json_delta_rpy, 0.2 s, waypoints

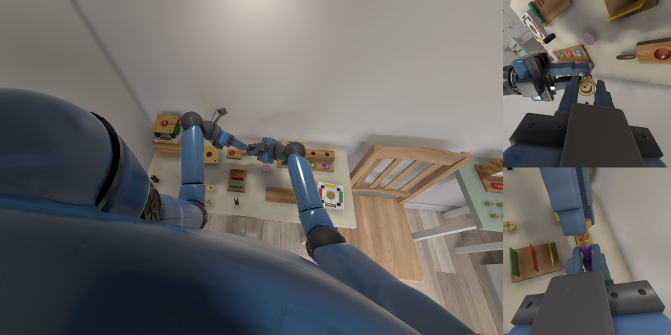R 521 227 911, 10 81 -58, 93 13 35, 18. L 503 265 944, 35 -63 -70, 41 77 -49, 29. Base. Camera 89 27 1644, 43 19 -88, 41 -91 0

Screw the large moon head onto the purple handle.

{"right": {"position": {"x": 0.0, "y": 0.0, "z": 0.1}, "rotation": {"roll": -0.5, "pitch": 0.5, "yaw": -0.4}, "grip": 0.00}, "left": {"position": {"x": 1.5, "y": -2.6, "z": -3.2}, "rotation": {"roll": 0.6, "pitch": -0.5, "yaw": -0.3}, "grip": 0.26}}
